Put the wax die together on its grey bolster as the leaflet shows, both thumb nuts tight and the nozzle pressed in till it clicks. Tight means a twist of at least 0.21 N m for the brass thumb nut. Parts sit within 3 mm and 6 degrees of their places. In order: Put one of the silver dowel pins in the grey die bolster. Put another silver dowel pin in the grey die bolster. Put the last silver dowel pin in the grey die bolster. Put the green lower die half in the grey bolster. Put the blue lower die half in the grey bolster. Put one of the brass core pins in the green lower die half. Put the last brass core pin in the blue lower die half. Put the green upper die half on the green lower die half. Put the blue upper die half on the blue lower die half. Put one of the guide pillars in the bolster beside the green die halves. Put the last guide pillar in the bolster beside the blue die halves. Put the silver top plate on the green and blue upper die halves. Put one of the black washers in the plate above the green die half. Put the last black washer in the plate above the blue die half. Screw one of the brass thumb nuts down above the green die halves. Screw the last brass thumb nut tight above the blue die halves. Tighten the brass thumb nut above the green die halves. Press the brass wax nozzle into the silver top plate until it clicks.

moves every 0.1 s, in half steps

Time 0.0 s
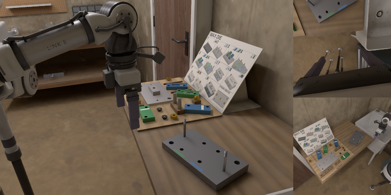C525 R483575380500600500535500406110e404540344

hold
R499502512
R497504529500500500460
R493506557500500500460
R493508587500500500460e531484511
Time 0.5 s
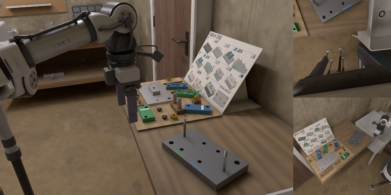C525 R482576388500600500535500406083e406540345

R490510608500500500460e540476518
R488512616500502500460e549474522
R487512619500502500466e556474525
R488512618e563472531
R488514618e572480535
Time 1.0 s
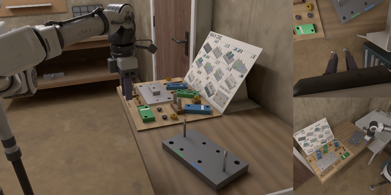C525 R480579419500600500534499406028e419533351

R488514618e587502539
R487512619e591504546
R488512618502502499500e598512556
R488512618e596510565
R488514618e592508574
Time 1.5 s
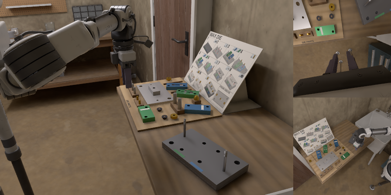C525 R478583449500600500533500406028e443533364

R488512618e593514585
R488512618e585508591
R487512619
R488512618502502499500e569508604
R488512618e567524609
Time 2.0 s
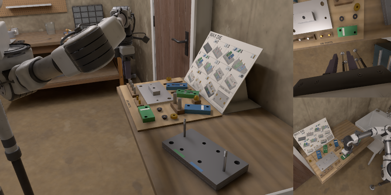C525 R475586480500600500532500405028e465534388

R488514618e553512612
R488514618500502500500
R488512616
R488512618e521498615
R488512618e512500615
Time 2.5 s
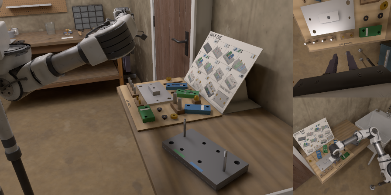C525 R473589511500600499531499405028e476536418

R488512618e505504614
R488512618e497508614
R489514615502502499500e492512612
R490516613e486514608
R491520610e479518605
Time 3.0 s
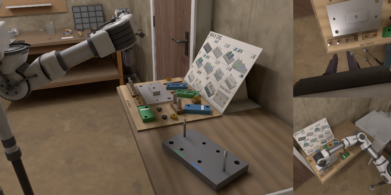C525 R470593541500600499530500405028e475538449

R493524605e475522600
R494528584e477526579
R497528555e483520551
R500520527
hold
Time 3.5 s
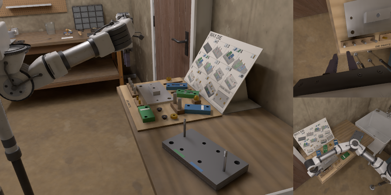C525 R469599557500600500530500405028e470543467

R503502501
R502500499
hold
R503512496
R504532491
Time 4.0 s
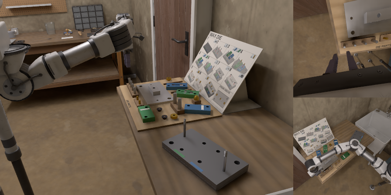C525 R469601556500600500530500405028e471544467

R507546487
R507550487501498502500
R503550489e511520486
R504550494e507518492
R499546498e504520500
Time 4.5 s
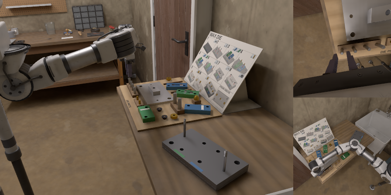C525 R471613554499600501531501405028e473550464

R500540500e503516501
R499532503e502514499
R500530500
R500524500
hold
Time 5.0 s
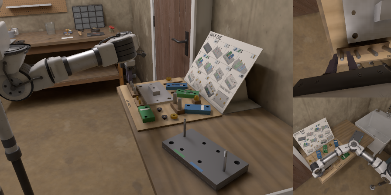C525 R471621554499600500531501405028e474554464

hold
R500498500500500500472
hold
R500500500
hold
hold
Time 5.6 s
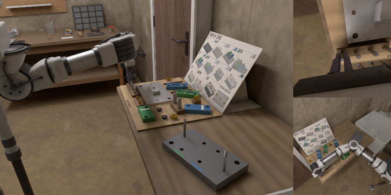C525 R471621554499600500531501405011e474554464

hold
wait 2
R500490500
R500476500
R500462500
R500456500
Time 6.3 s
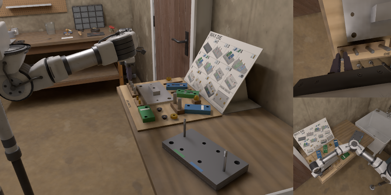C525 R471616554499600500531501405011e474552464

R500458500
R500468500e496480497
R500484500
R500494500
R500500500
hold
B501500500
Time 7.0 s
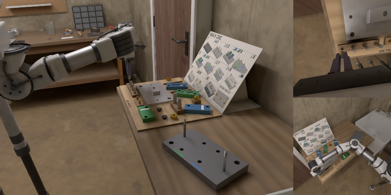C525 R471610554499600500531501405011e473549464

B508504499
B522511497
B536519495
B545523495
B547523495
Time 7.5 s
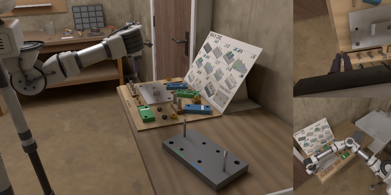C525 R482610563499600500530501405011e483549473

B541520495
B529515496
B514507498
hold
hold
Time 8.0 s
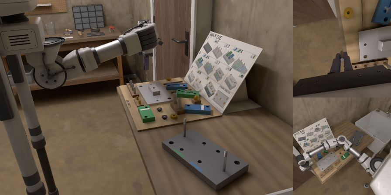C525 R493610572499600500529500404011e494549482

R499498498502500499500
R501502502
hold
hold
hold
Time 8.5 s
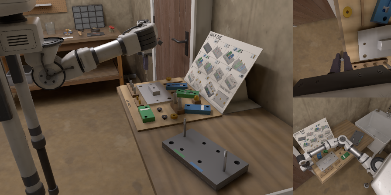C525 R493610571499600501529501404011e494549481

hold
R501484497
R503464492
R506444472500502500500
R511436447
R515444423500504500500e513460424
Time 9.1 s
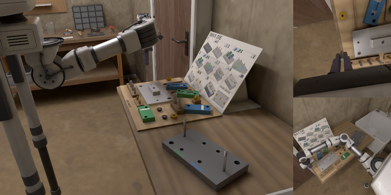C525 R494600566500600501528501404011e495544476

R517462406e514466408
R520478393498504501500e514478396
R521488388498504501500e512488391
R522496385498506501500e505492387
R522500385499506503500e498496386
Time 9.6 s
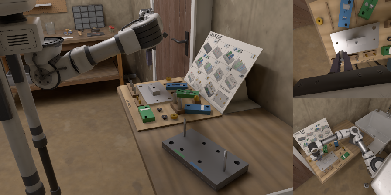C525 R498594539500600501525501403011e497538449

R521500384499506503500e492500387
R521500384498504501500e486504388
R521500384498504501500e478504390
R522500385498504501500e470502392
R522500385498506501500e464506395
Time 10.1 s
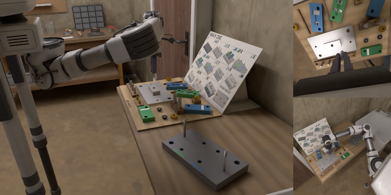C525 R503594509500600501520501402011e492539420

R521500386e459510397
R521500386498504501500e454512400
R522500385498506501500e447510406
R522500385e443512410
R522500385500504500500e438512417
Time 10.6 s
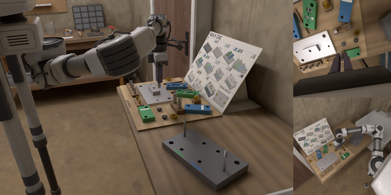C525 R508594479499600501516501401011e479542395

R521500386500504500500
R521500386498506501500
R521500386498506501500
R522500385498506501500e435516443
R522500385e434510450
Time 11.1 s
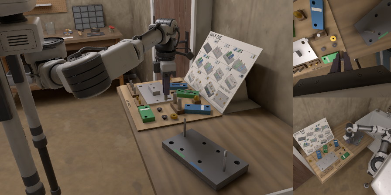C525 R513594450499600501512501401010e461547377

R521500388500504500500e438510458
R521502388500506500500e443514464
R520508389498506501500e448516468
R520518393497504499500e452518473
R519528401497504499500e459522476
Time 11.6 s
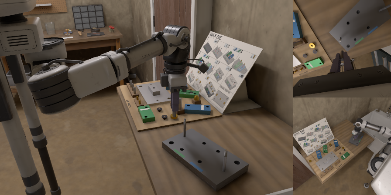C525 R517596421499600501508501400010e447551368

R516546413500504500500e468530481
R514560430500504500500e474534484
R508558458
R503544480
R500522496
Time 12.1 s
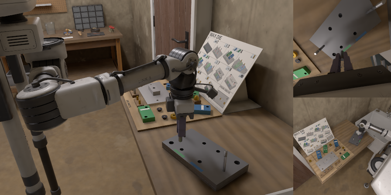C525 R520609405499600500505501400010e441558364

R500508500
hold
hold
R504510503
R507522505499500498500
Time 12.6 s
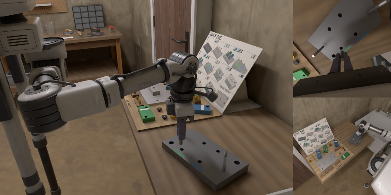C525 R520611406499600500505500400010e441559364

R507528505
R505528504
R503526501
R500526500
R500526500e494508496
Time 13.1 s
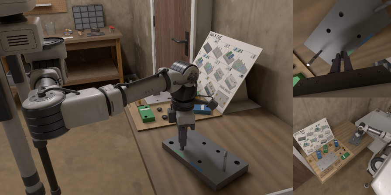C525 R521618406500600500505500400010e442563364

R500524500
R500514500
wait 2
R500504500500500500514
R500504500500500500511
hold
